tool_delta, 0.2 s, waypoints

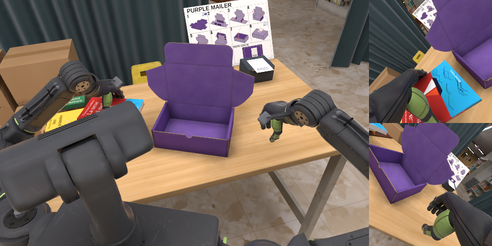R 219 549 593, -3 99 14, -20 -14 97, 35, tips 15 22 124, 21 72 126, 4 71 125, -13 71 122, -28 74 109. L -268 534 711, 0 100 0, -19 0 -98, 96, tips 17 24 117, 21 -110 121, 4 -107 125, -12 -107 121, -28 -105 102. Base. Camera 1461, -4 64 76, 100 6 0

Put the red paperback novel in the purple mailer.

R500500500500500500499t500499500m500500500r500500500l501500500 L550483499500500504500t494493502i500510503m501513501r501508502l500502501 B500500500
